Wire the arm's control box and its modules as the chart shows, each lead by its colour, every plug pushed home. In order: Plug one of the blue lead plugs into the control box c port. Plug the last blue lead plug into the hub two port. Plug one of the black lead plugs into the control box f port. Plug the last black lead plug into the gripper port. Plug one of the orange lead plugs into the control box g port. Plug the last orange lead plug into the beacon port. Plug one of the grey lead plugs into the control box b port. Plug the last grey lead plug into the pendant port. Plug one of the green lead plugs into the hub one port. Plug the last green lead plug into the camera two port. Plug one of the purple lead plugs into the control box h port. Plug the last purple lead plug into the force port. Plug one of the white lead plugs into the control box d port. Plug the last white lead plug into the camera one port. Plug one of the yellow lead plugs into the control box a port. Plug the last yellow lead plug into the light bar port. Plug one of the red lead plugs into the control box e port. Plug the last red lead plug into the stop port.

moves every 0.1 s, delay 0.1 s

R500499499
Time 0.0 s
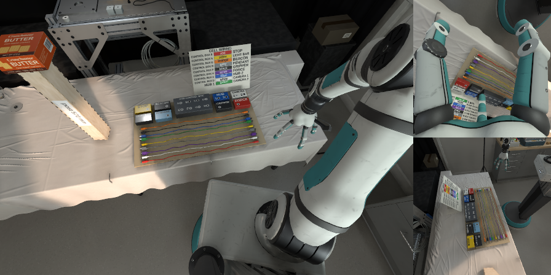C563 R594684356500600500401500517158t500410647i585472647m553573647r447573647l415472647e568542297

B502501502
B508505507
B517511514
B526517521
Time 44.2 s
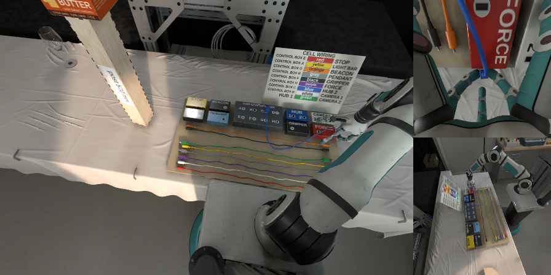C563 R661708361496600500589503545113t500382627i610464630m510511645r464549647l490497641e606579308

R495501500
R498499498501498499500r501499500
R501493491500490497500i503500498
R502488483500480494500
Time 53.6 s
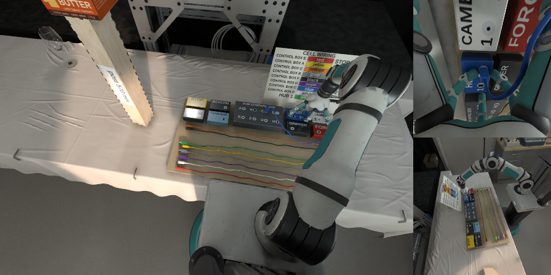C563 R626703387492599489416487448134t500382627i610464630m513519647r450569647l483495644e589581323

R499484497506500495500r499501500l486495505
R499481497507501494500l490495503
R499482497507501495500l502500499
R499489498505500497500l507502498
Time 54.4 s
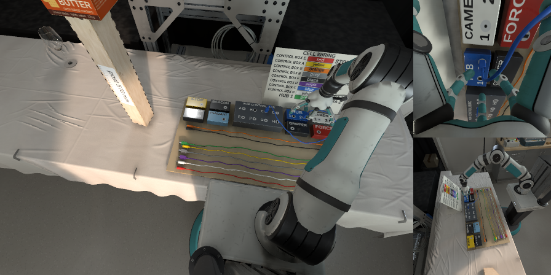C563 R626696386500600500415500448135t500382627i610464630m513519647r449570647l478493647e586569317

hold
hold
hold
hold
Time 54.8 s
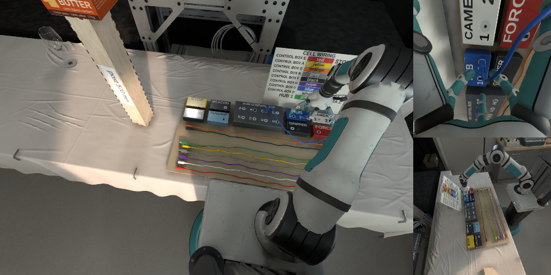C563 R626696386500600500415500448135t500382627i610464630m513519647r449570647l478493646e586569318

hold
hold
hold
hold
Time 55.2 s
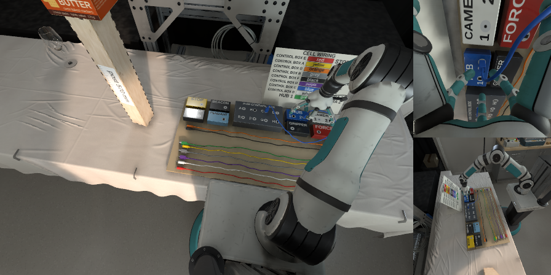C563 R626696386500600500415500448135t500382627i610464630m513519647r449570647l478493646e586569318

Rm496495500l506502500
hold
Rm496494500l506502500
Rm496494500l506502500
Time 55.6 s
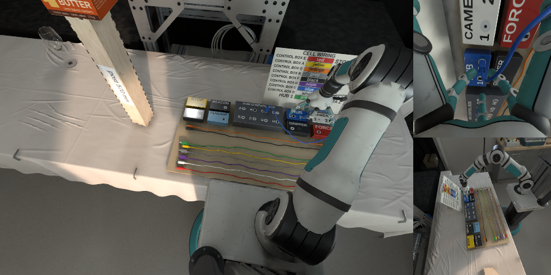C563 R626696386500600500415500448132t500382627i610464630m510514647r449570647l484494647e586569318

Rm496494500l506502500
Rm496495499l506502499
Rm497496499l506502499
Rm497495499
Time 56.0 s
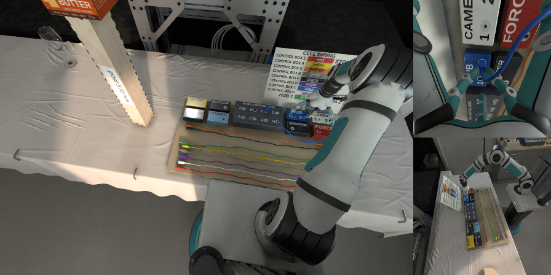C563 R626696386500600500415500448128t500382627i610464630m506509647r449570647l489496647e586569318

Rm496494499l506503499
hold
Rm495493497l506504499
Rm493492494l508506496
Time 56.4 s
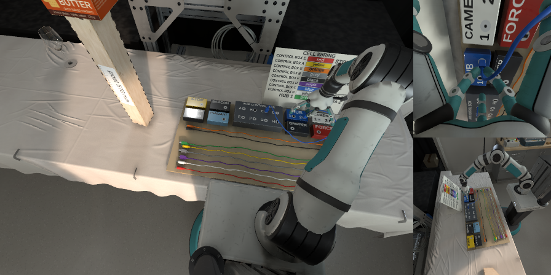C563 R626696386500600500415500448127t500382627i610464630m506507649r449570647l490496649e586569318

Rm494495495l510507494
R500502499m495498497l507507495
R500504499
R500506498
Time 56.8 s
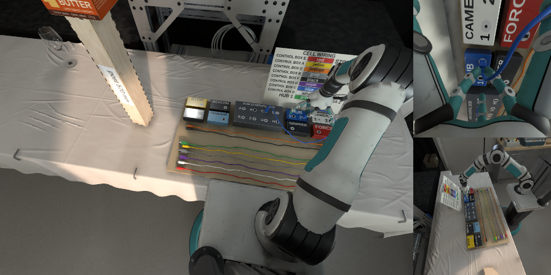C563 R626696386500600500415500448127t500382627i610464630m507509649r449570647l492498648e586569318

R499508498
R498510498
R498512497m497497497l501499498
R498513497m496496496l499498499
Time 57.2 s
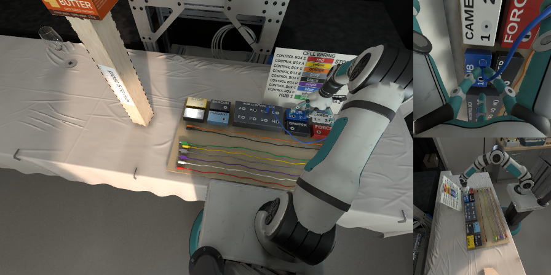C562 R626697387500600501415500448127t500382627i610464630m507508648r449570647l492498648e586570318

R497513498m494494495
R498513499m492494495l501501499
R498511500m490496497l502504499
R499507499m490499499l503507500
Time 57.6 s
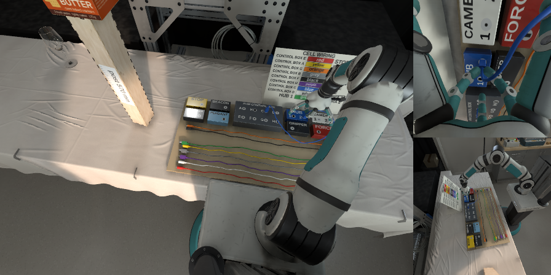C562 R626697387500600501415500448127t500382627i610464630m507506646r449570647l491495646e586570319

R500503498
R500503498
Rm498499499l502502499
Rm499499498l503502497
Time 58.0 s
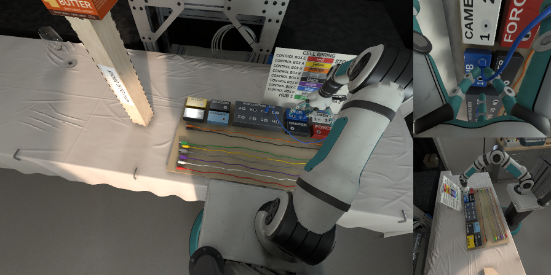C562 R626696387500600500415500448126t500382627i610464630m506508648r449570647l491497648e586569318

hold
Rm498499498l504503497
Rm496498497l505505496
Rm503506501l493499501
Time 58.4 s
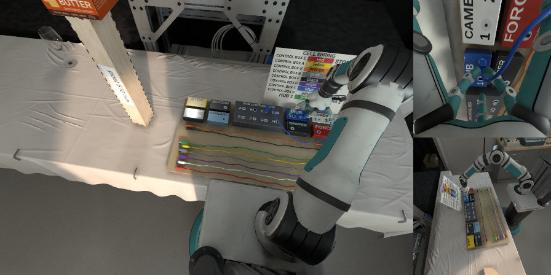C563 R626697386500600500415500448127t500382627i610464630m507508647r449570647l491496647e586570318

hold
Rm503506501l493499501
Rm503506500l494498500
Rm504505500l494498500
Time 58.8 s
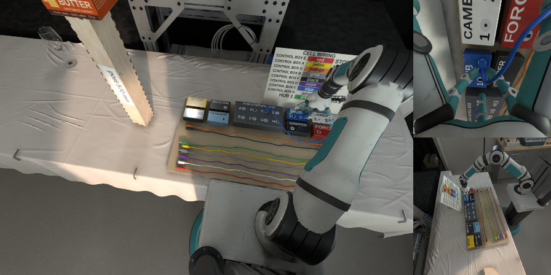C563 R626698386500600500415500448131t500382627i610464630m510513647r449570647l485495647e586570318

Rl494497500
Rl495498500
hold
Rm500501500l499500500
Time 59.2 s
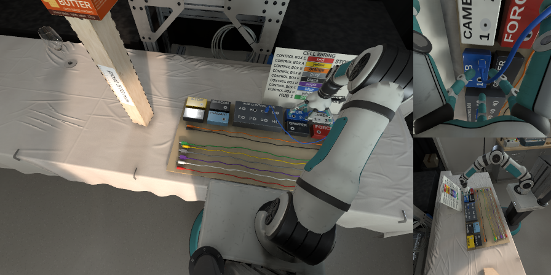C563 R626698386500600500415500448134t500382627i610464630m513517647r449570647l479492647e586570318

Rl500501500
hold
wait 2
R499485500
R496469500
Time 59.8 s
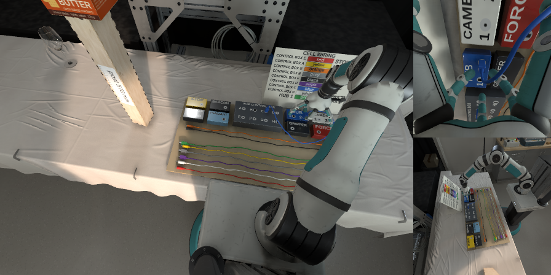C563 R625698386500600500415500448135t500382627i610464630m513518647r449570647l479493647e586569317

R491451499
R483444498
R465452497
R448469496499501500500
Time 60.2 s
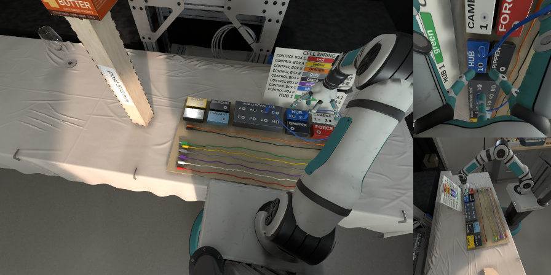C563 R622680386500600501415500448135t500382627i610464630m513518647r449570647l479493647e581559312

R438485495
R434495494500501500500
R433499493500501500500
R433499493
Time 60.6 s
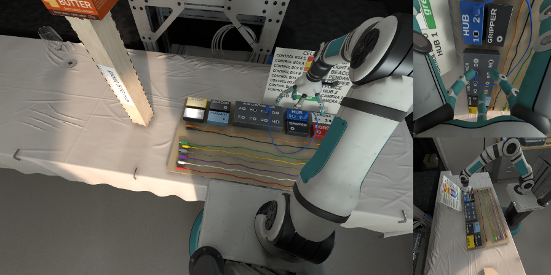C563 R594672384501600500414501449135t500382627i610464630m513518647r449570647l479493647e565547306

R434499494500501500500
R434499494
R434499494500501500500
R434499493
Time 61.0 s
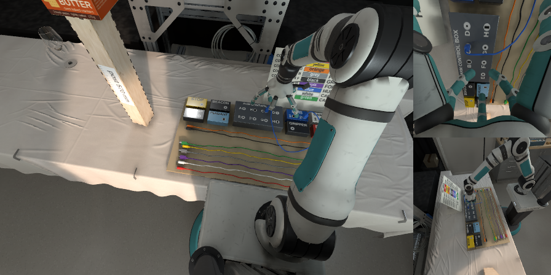C563 R565672382502600500413502450135t500382627i610464630m513518647r449570647l479493647e553544303

R434499493
R435499494500501501500
R435499494
R435499494500501500500
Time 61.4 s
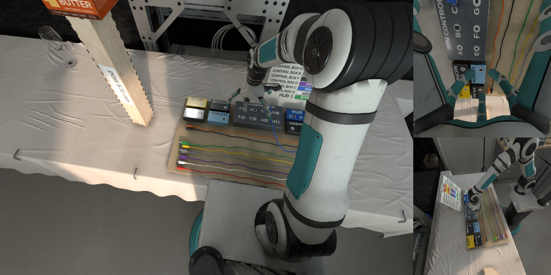C563 R540672380503600500413502451135t500382627i610464630m513518647r449570647l479493647e545543302

R434499494499501500500
R434500493
R435501493500501501500
R436505494
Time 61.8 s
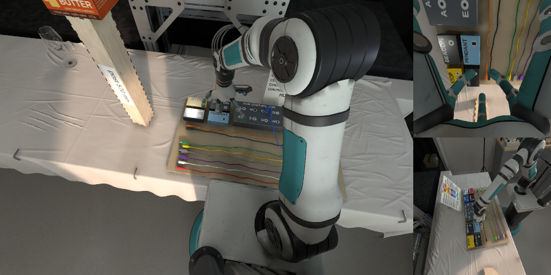C563 R512672378504600499412503453135t500382627i610464630m513518647r449570647l479493647e534544302

R441518494500501501500
R447531495500501500500
R459543496
R471547497
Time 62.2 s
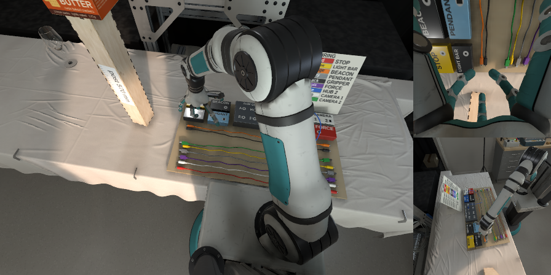C563 R484681375504600499411503454135t500382627i610464630m513518647r449570647l479493647e518555309

R483538497
R491523498
R496510499
hold
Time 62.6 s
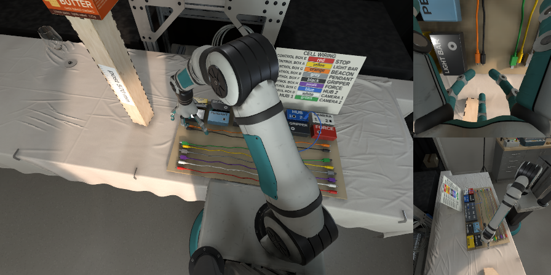C563 R477696374504600499411503454135t500382627i610464630m513518647r449570647l479493647e513562313

hold
hold
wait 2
R502498498
hold
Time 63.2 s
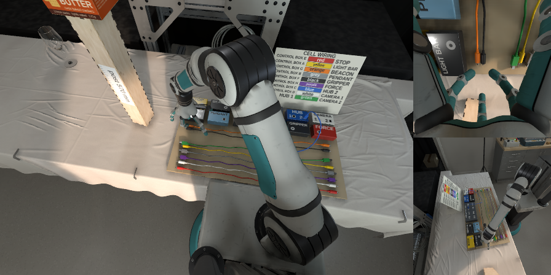C563 R477696375504600499411503454135t500382627i610464630m513518647r449570647l479493647e513562313

hold
hold
R512509493501509504500
R522520486502516507500
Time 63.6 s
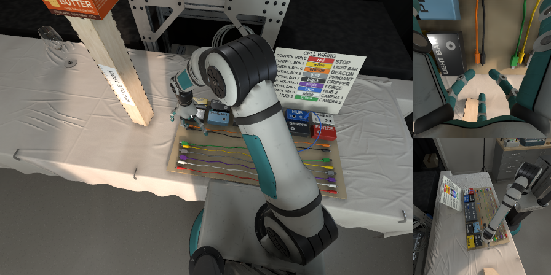C563 R477696374503600500411502455135t500382627i610464630m513518647r449570647l479493647e513561313

R525528485502517507500
R519531488502514506500
R511526493501508503500
R504517496
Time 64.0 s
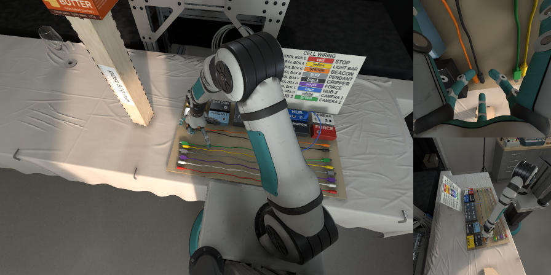C563 R486710369494600502403494477135t500382627i610464630m513518647r449570647l479493647e517563316

R501508496
R500501493
R499499487m501501500
R498499482
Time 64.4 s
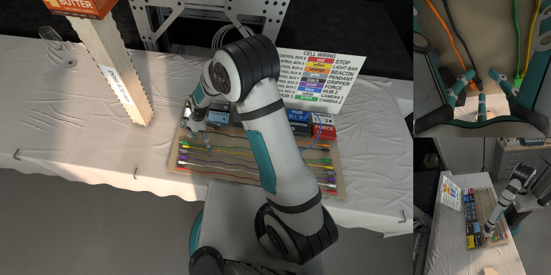C563 R486712367494600503403495477134t500382627i610464630m512518647r449570647l479493647e516564316

R498499482
R497499487500497500500
R491498497500482500500
R484498505500468501500
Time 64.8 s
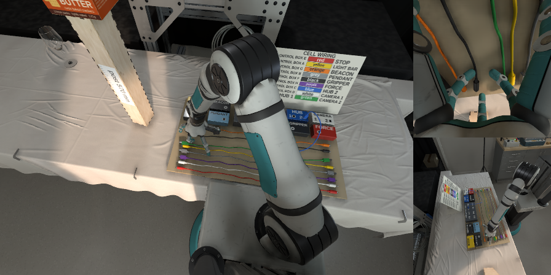C563 R483712362494600502406495467135t500382627i610464630m513518647r449570647l479493647e514562314

R483499506500475501500
R485500503
R486499500500499500500
R487499500
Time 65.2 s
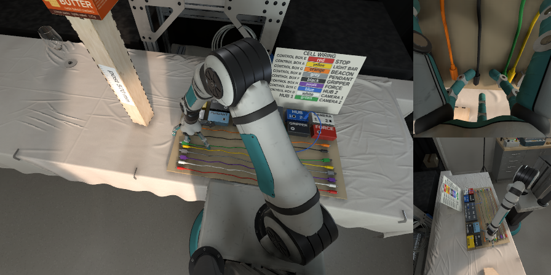C563 R477712363493600500416494447135t500382627i610464630m513518647r449570647l479493647e511565314

R492499500
hold
hold
R501499499
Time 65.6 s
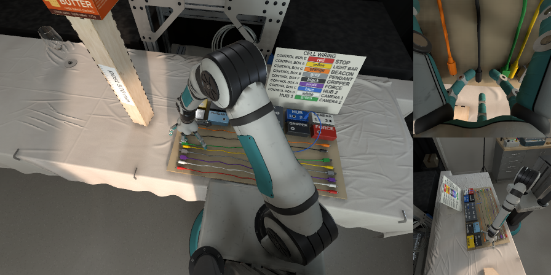C563 R474712364493600500415494447135t500382627i610464630m513518647r449570647l479493647e510565314

hold
R500499499
R497499501500504500500
R494499503500508500500
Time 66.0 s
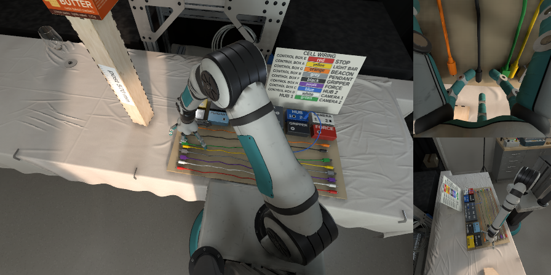C563 R474712364493600500414494449135t500382627i610464630m513518647r449570647l479493647e510566314

R493499504500510500500
R493499504500509500500
R495499502500506500500
hold
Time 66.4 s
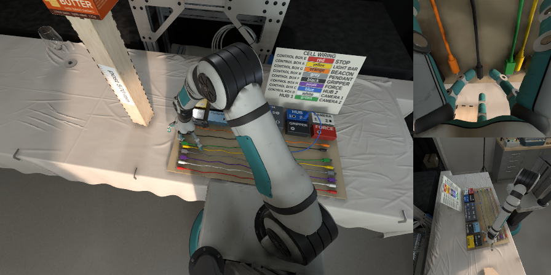C563 R471712366493600501409494459135t500382627i610464630m513518647r449570647l479493647e509567315

hold
hold
Rm496495500r505493502l506502500
Rr509487504
Rm496495500r509487504l506502500
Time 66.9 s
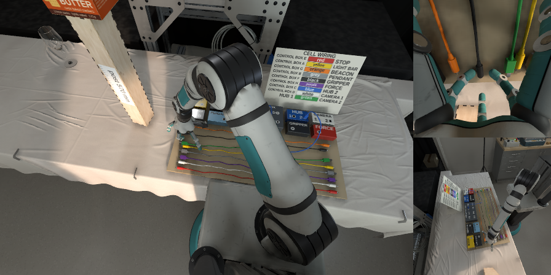C563 R471712366493600501408494460131t500382627i610464630m512516647r452566648l481494647e509567315

Rm496494500r509487503l506502500
Rm497494500r510487502l506502500
Rm497494499r510487501l506502499
Rm497494499r509488500l506502499
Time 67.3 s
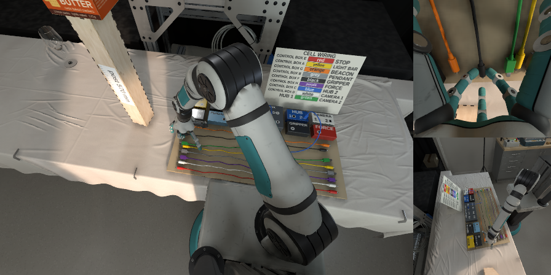C563 R471712366493600501408494460113t500382627i610464630m508511648r464550652l487496648e509567315

Rm496494499r507491499l506502499
Rm494493498r505493499l507502499
Rm492492495r504495498l510504496
Rm492493494r503496498l511505493
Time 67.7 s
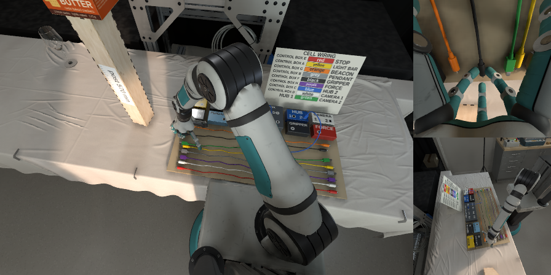C562 R470711366493600501408494460103t500382627i610464630m508510650r472539651l488495649e509567315

Rm493497496r503496498l508505495
Rm492494495r503496498l510505494
Rm490490492r503496498l513506492
Rr502497498
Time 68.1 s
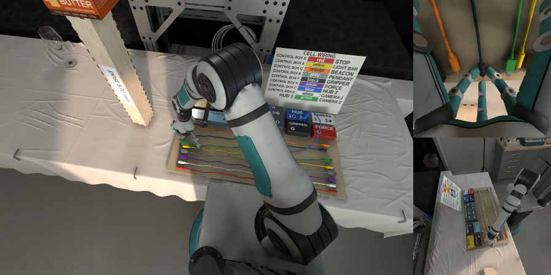C563 R471711366493600501408494460099t500382627i610464630m508510649r475534649l488496649e509567315

hold
R502501498
hold
hold
hold
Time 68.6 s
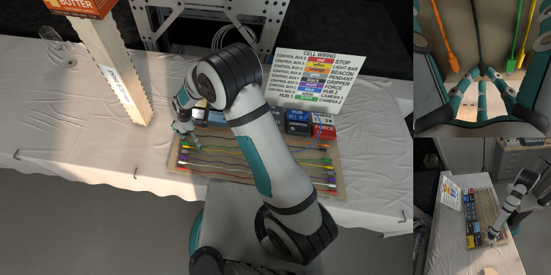C563 R471711366493600501408494460097t500382627i610464630m508510648r478531647l489495648e509567315

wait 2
R501488498
R499474495
R491465480
R483467464
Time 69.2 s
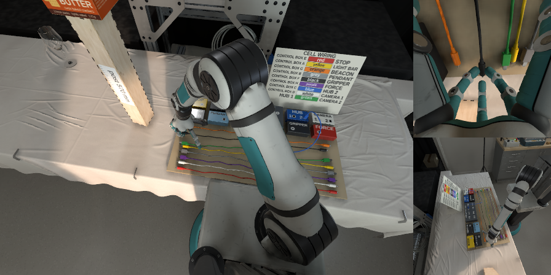C563 R469703362493600501408494460097t500382627i610464630m509509648r477531647l489495648e510560309

R476472462500499499500
R475478474500499498500
R486487509499498496500
R499493544498498495500
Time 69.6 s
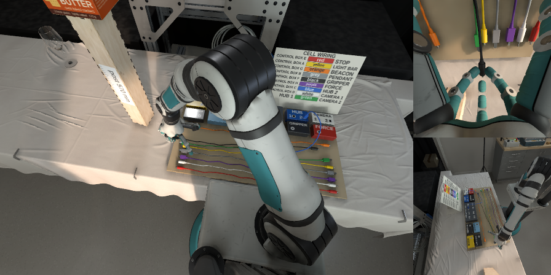C562 R460694353495600502409496459097t500382627i610464630m509509648r477531647l489495648e508554302

R507498561498498496500
R509501563499498496500
R510507559500498497500
R510514554500499498500
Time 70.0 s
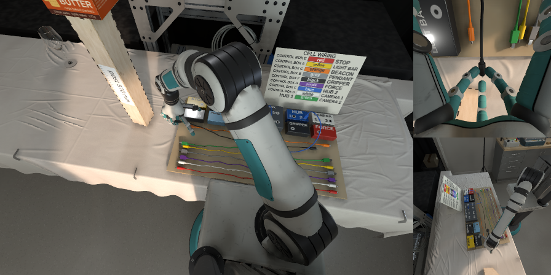C563 R464695380502600499410502456097t500382627i610464630m509509648r477531647l489494648e507568315

R509515541501499499500
R507513526
R504509512
R501508503
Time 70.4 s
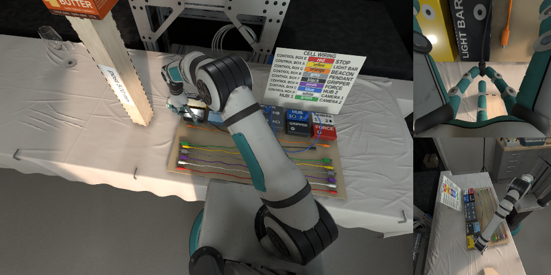C563 R466701393503600499411503455097t500382627i610464630m508509648r477531647l489494648e508579322

R500507499
R499506498
R499505499
R500505499
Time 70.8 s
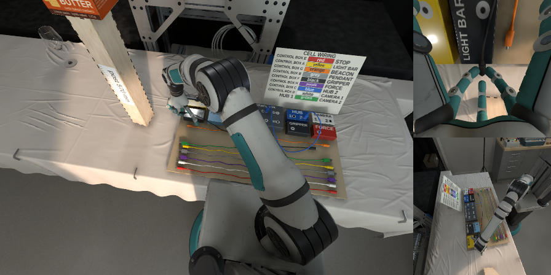C563 R466703393503600500411503455097t500382627i610464630m508509648r477531647l490494648e507580323

R501506498
R502506498
hold
hold
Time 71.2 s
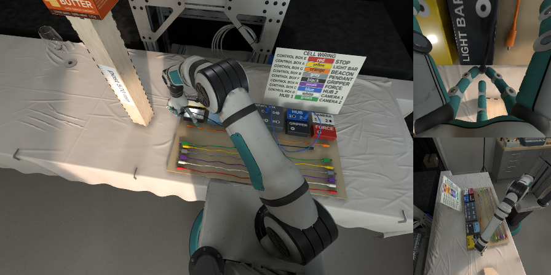C563 R466705394503600500411503455097t500382627i610464630m508510649r477531647l490494648e507582323

hold
hold
hold
Rr504494501
Rr504495502
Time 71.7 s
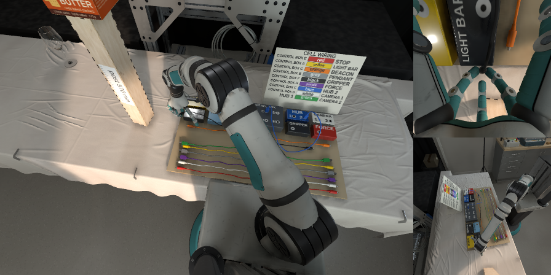C563 R466705394503600500411503455097t500382627i610464630m508511649r478531647l490494648e507582323

Rr504495501
Rr504495501
Rr504495501
Rr504494501
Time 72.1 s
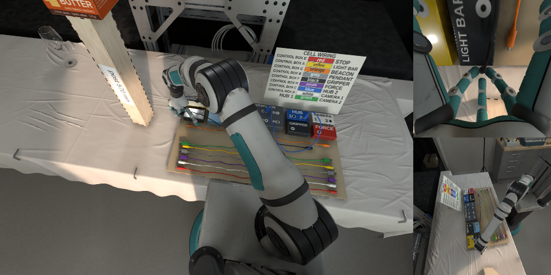C563 R466705394503600500411503455092t500382627i610464630m508511649r482525649l490494648e507582323

Rr505493499
hold
hold
Rr504495498
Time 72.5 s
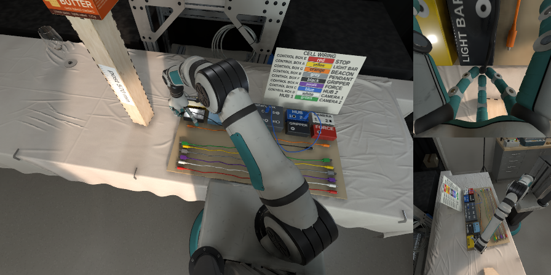C563 R466705394503600500411503455086t500382627i610464630m508511649r487518648l490494648e507582323

hold
hold
Rr502496499
Rr503495498
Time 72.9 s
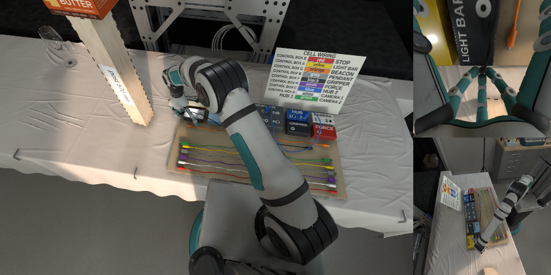C563 R466705394503600500411503455084t500382627i610464630m508511649r490515647l490494648e507582323

Rr504493497
hold
hold
hold
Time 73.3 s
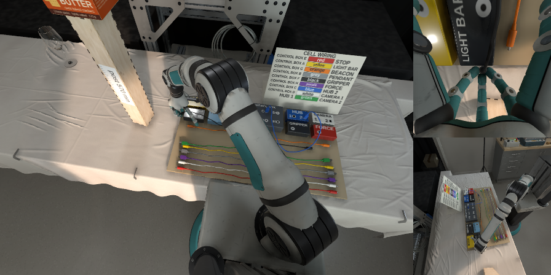C563 R466705394503600500411503455082t500382627i610464630m508510649r490513647l490494648e507582323

R503501498
R503503498
R506505498
R508506497
